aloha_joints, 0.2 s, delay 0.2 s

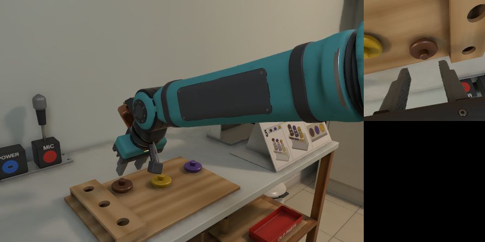R joints 16 -17 124 0 37 0, 577 -153 915, 55 -16 -82, 28 96 0, 42. Camera 114 316 1249, 52 -79 -31, -83 -56 2
[0.288, -0.289, 2.169, 0.002, 0.653, -0.002, 0.38]

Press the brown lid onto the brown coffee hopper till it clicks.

[0.288, -0.212, 2.181, 0.002, 0.564, -0.003, 0.38]
